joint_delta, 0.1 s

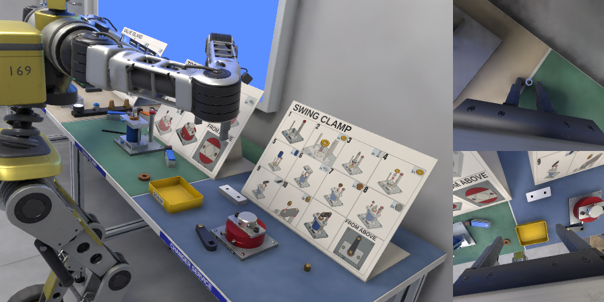R joints 88 69 -79 128 95 -97 59, 341 -261 197, 0 0 -100, 0 -100 0, 108. L joints 82 43 -111 63 -109 47 -121, 614 388 17, 41 20 -89, 43 -90 0, 27. Torso joints 364. Base. Camera -252 -1067 567, 58 71 -40, 80 -58 12

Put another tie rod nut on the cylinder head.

L499499501497500499499500 B500500500
